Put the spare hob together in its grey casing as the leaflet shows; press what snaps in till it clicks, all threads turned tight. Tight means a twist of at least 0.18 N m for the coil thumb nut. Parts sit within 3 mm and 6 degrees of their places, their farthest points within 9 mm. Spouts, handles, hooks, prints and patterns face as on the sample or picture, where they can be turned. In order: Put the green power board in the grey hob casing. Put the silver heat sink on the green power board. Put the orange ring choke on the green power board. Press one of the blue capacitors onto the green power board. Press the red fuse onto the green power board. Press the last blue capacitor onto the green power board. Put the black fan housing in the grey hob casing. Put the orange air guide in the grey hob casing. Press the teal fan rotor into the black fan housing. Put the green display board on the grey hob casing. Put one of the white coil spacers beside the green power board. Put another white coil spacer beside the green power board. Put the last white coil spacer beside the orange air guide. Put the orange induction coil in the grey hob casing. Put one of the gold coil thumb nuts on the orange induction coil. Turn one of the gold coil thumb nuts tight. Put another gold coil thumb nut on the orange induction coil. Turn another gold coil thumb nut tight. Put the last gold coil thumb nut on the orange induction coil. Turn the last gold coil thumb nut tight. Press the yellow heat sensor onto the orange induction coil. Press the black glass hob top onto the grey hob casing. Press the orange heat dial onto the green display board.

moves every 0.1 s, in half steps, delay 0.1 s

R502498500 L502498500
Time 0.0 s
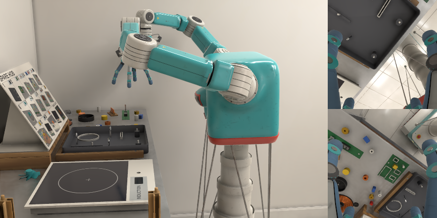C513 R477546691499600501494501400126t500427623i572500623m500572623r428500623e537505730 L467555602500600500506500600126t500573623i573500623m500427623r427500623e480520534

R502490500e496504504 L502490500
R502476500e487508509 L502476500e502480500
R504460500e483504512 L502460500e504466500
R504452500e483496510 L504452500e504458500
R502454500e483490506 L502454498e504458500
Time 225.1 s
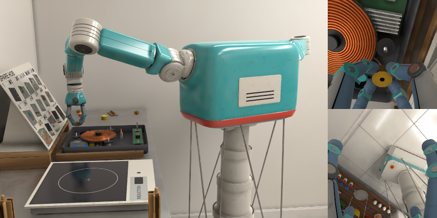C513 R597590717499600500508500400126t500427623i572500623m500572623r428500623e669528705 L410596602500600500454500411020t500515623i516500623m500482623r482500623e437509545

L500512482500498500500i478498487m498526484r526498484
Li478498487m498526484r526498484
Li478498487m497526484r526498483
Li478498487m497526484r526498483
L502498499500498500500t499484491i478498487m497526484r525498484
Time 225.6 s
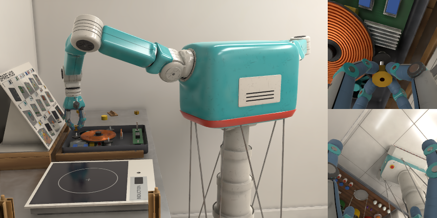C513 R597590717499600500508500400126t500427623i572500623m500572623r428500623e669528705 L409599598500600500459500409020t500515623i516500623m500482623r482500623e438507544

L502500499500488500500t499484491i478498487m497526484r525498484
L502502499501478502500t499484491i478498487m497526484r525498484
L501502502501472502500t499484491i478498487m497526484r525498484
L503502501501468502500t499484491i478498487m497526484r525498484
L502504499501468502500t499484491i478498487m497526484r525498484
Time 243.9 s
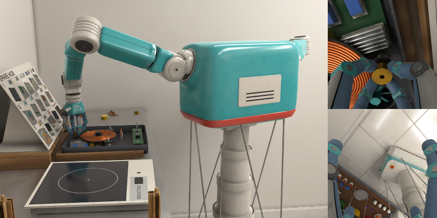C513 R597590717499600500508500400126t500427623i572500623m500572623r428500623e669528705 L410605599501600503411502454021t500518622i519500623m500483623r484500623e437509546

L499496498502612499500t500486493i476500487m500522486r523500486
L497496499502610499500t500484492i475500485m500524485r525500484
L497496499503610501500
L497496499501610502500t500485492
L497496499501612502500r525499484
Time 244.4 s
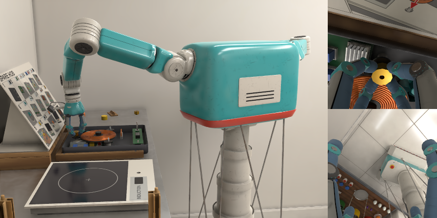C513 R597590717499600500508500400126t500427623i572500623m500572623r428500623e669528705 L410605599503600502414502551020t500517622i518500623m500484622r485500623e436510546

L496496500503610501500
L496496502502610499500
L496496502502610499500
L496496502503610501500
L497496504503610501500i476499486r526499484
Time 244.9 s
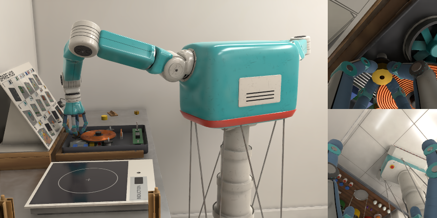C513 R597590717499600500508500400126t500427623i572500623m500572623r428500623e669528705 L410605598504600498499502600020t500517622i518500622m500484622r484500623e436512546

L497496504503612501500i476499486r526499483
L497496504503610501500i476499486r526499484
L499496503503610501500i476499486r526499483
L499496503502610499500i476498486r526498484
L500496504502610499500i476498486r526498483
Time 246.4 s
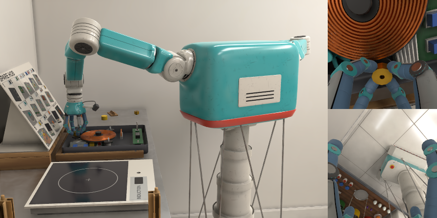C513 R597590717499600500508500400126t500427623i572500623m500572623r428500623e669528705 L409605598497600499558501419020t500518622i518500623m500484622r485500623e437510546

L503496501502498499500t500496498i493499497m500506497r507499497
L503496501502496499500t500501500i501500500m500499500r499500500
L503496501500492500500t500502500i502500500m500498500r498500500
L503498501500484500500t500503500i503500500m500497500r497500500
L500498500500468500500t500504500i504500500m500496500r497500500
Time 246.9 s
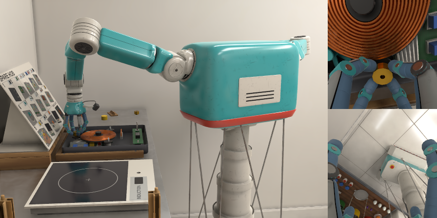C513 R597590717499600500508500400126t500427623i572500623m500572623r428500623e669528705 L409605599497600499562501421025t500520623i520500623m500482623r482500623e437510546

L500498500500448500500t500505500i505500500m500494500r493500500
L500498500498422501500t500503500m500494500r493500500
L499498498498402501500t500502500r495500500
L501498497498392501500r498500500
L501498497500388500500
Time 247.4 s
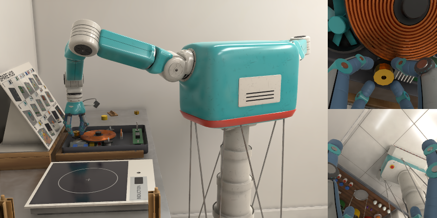C513 R597590717499600500508500400126t500427623i572500623m500572623r428500623e669528705 L409605599498600497597501476037t500525623i525500623m500475623r474500623e436511546

L500498500500386500500
L500496500498388501500
L500496500498388501500
L500498500500388500500
L501498497500388500500
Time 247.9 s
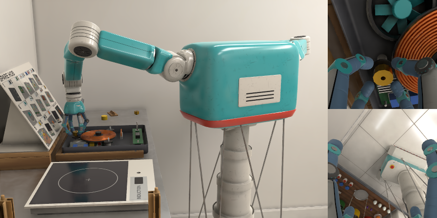C513 R597590717499600500508500400126t500427623i572500623m500572623r428500623e669528705 L409605599501600497570502571037t500526623i525500623m500474623r474500623e436512546

L501498497498388501500
L499498498498388501500
L500498500500388500500
L501498497498388501500
L501498497498388501500
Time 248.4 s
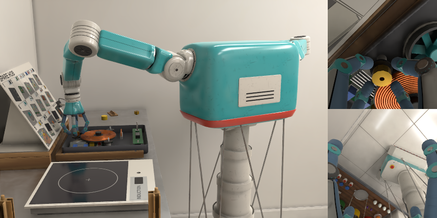C513 R597590717499600500508500400126t500427623i572500623m500572623r428500623e669528705 L409605599503600500473501596038t500526623i525500623m500474623r474500623e436511546

L502496499500390500500
L502496499500388500500
L500498500498388501500
L500498500497386499500
L501498497500386500500
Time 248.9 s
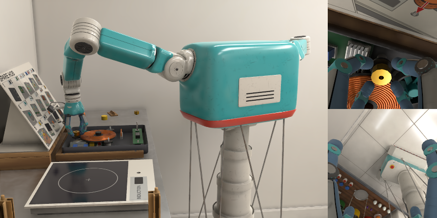C513 R597590717499600500508500400126t500427623i572500623m500572623r428500623e669528705 L409605599502600502404501527038t500526623i525500623m500474623r474500623e437510546

L501498497498388501500
L502498499498388501500
L500498500500388500500
L499496498500388500500
L502496499497388499500
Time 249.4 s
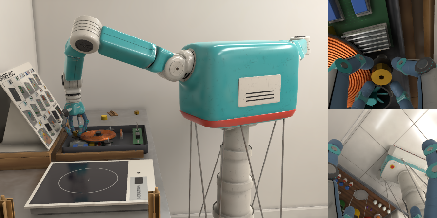C513 R597590717499600500508500400126t500427623i572500623m500572623r428500623e669528705 L409605599499600503428501431038t500526623i525500623m500474623r474500623e437508546

L502498499497388499500
L500500500500394500500
L500498500501434502500
L500496500500476500500
hold
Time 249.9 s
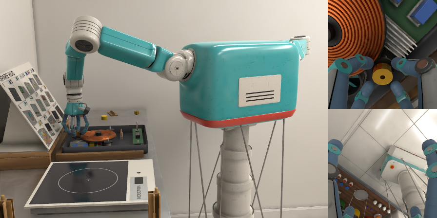C513 R597590717499600500508500400126t500427623i572500623m500572623r428500623e669528705 L410605599497600501500501400038t500526623i525500623m500474623r474500623e437508546

hold
L501498497500502500500t500497500i496500500m500503500r504500500
L501498497500504500500t500496500i495500500m500504500r505500500
L502498499500506500500t500496500r505500500
L500498500500510500500t500496500i495500500m500504500r505500500
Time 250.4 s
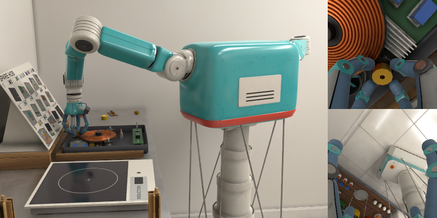C513 R597590717499600500508500400126t500427623i572500623m500572623r428500623e669528705 L409605599498600501499501400032t500523623i522500623m500477623r477500623e437508546

L500498500500516500500t500496500i495500500m500504500r505500500
L499496498501524502500t500496500i495500500m500504500r505500500
L499496498501540502500t500501500i500500499m500504500r505500500
L500498500500560500500i500500499m500504500r501500499
L500498500502582499500t500499500i498500499m500501500r502500499
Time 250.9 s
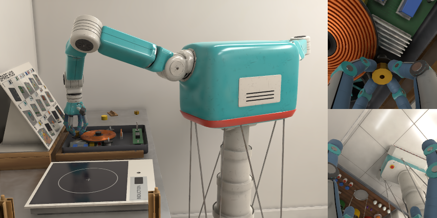C513 R597590717499600500508500400126t500427623i572500623m500572623r428500623e669528705 L409605599497600502474501404025t500520623i520500624m500482623r482500624e437508546

L501498497502600499500t500491497i487500495m500509496r512500495
L501498497500608500500t500485493i478500489m500518490r521500489
L499498498500610500500t500485492i476500487m500522487r523500487
L499498498502610499500m500521488
L499498498502610499500t500486492i476500486m500522487r523500486
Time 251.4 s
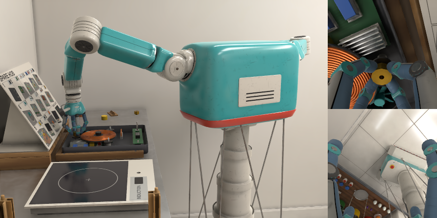C513 R597590717499600500508500400126t500427623i572500623m500572623r428500623e669528705 L410605599501600503407502464020t500517622i518500623m500483622r485500623e437508546

L499498498503610501500t500484491i473500484m500524485r525500484
L499496498503610501500t500484492
L497496499501610502500
L497498499501610502500i474499485
L497496499502610499500
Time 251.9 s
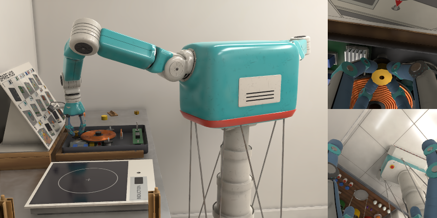C513 R597590717499600500508500400126t500427623i572500623m500572623r428500623e669528705 L410605599503600501420502560020t500517622i518500623m500483622r484500623e436510546

L498496501502610499500
L498498501503610501500
L498496501503610501500
L496496502503610501500
L496498502502612499500i474499485r526499484
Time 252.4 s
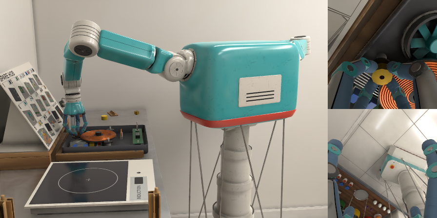C513 R597590717499600500508500400126t500427623i572500623m500572623r428500623e669528705 L410605598503600498508502600020t500517622i518500623m500484622r484500623e436511546

L499496503503612501500
L499496503503610501500i474499485m500523486r526499484
L499496503503610501500i474499485r526499483
L499496503500610500500t500484491i474499485r526499483
L499498503502610499500i474499485m499523486r526499483
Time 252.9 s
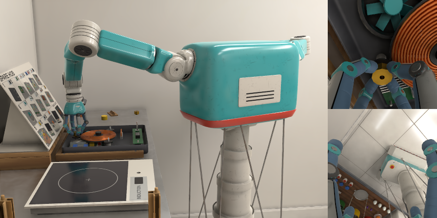C513 R597590717499600500508500400126t500427623i572500623m500572623r428500623e669528705 L410605598500600497589501545020t500517623i518500623m500484622r484500623e436511546

L499498503502610499500i474499485m499523486r526499483
L499496503503610501500i474498485m499523486r526498483
L501496502503610501500i474498485m499523486r526498483
L501496502502610499500i474498485m499523487r526498483
L501498502502602499500i474498485m499523487r526498483
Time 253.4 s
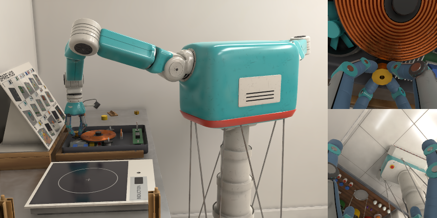C513 R597590717499600500508500400126t500427623i572500623m500572623r428500623e669528705 L409605598497600498586501449020t500517623i518500623m500484622r484500623e436510546

L501498502502566499500i474498484m499523486r526498483
L501496502500524500500i474498484m499522486r526498483
Li474498484m499522486r526498483
Li474498485m499522487r526498483
Lt500488494i480498490m499517491r520498489
L501496502501498502500t500496498i493499497m500506497r507499497
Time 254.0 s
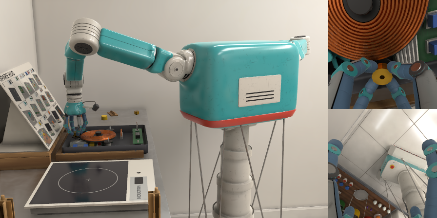C513 R597590717499600500508500400126t500427623i572500623m500572623r428500623e669528705 L409605598497600499559501419020t500517623i518500623m500484622r484500623e436510546

L501496502501496502500t500501500i501500500m500499500r499500500
L503498501500492500500t500502500i502500500m500498500r498500500
L503498501500484500500t500503500i503500500m500497500r497500500
L500498500500468500500t500503500i504500500m500496500r497500500
L500498500500448500500t500505500i505500500m500494500r492500499
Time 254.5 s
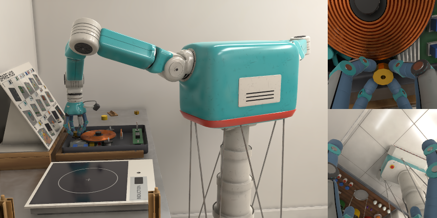C513 R597590717499600500508500400126t500427623i572500623m500572623r428500623e669528705 L409605599497600499566501425027t500521623i521500623m500481622r481500623e436510546

L502498499500422500500i504500500
L501498497500402500500m500496501r495500500
L499498498498394501500
L500498500498392501500
L500498500500390500500m500499500
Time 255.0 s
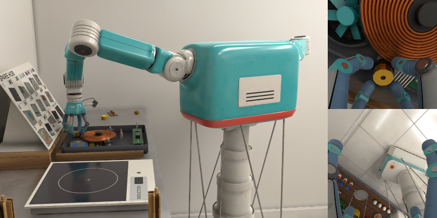C513 R597590717499600500508500400126t500427623i572500623m500572623r428500623e669528705 L409605599498600497600502497037t500526623i525500623m500475623r474500623e436511546

L501498497500390500500
L501498497498390501500
L500496500498390501500
L500496500500392500500
L500498500500390500500
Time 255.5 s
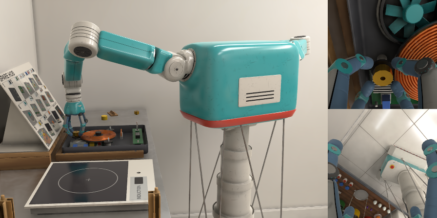C513 R597590717499600500508500400126t500427623i572500623m500572623r428500623e669528705 L409605599501600497556502583038t500526623i525500623m500474623r474500623e436512546

L501498497498390501500
L501498497498390501500
L499498498500392500500
L500498500500390500500
L502498499498390501500
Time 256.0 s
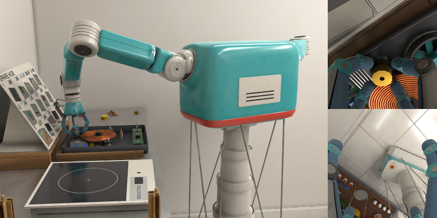C513 R597590717499600500508500400126t500427623i572500623m500572623r428500623e669528705 L409605599503600500459501591038t500526623i525500623m500474623r474500623e436511546

L501496497498392501500
L501496497500390500500
L502498499500388500500
L502498499498390501500
L500498500497390499500
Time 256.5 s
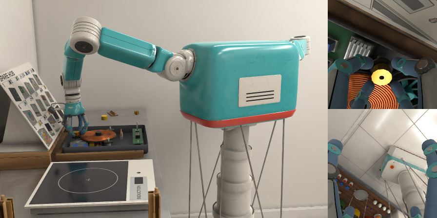C513 R597590717499600500508500400126t500427623i572500623m500572623r428500623e669528705 L410605599502600503401501513038t500526623i525500623m500474623r474500623e437509546

L499498498500390500500
L499498498500392500500
L502496499498392501500
L502496499497388499500
L502498499500390500500
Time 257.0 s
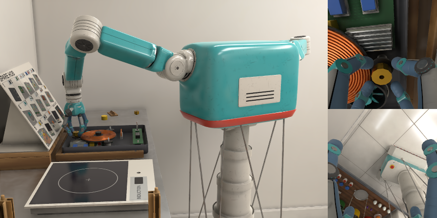C513 R597590717499600500508500400126t500427623i572500623m500572623r428500623e669528705 L410605599499600503437501423038t500526623i525500623m500474623r474500623e437508547

L500498500500398500500
L500498500500436500500
L499498498500476500500
hold
hold
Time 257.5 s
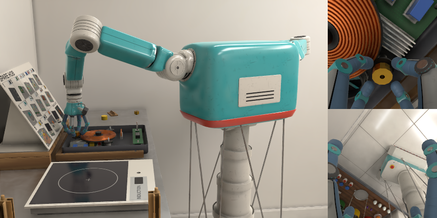C513 R597590717499600500508500400126t500427623i572500623m500572623r428500623e669528705 L409605599497600502491502400038t500526623i525500623m500474623r474500623e437508547

L502498499500502500500t500495500i495500500m500505500r505500500
L502498499500504500500
L500498500500508500500t500495500i495500500m500505500r505500500
L500498500500510500500t500495500i494500500m500505500r505500500
L500498500500516500500t500495500i494500500m500505500r505500500
L500496500500524500500t500501500i499500500m500505500r505500500
